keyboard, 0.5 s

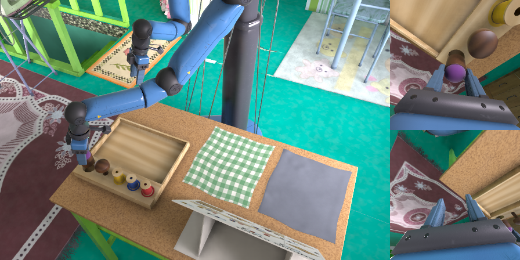R -289 911 1062, -25 95 -15, 52 0 -86, 50. L -445 947 685, -20 98 -2, 8 0 -100, 48. Base. Camera 1056, -3 77 64, 100 4 0

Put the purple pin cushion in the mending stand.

L> a1 f27 x10
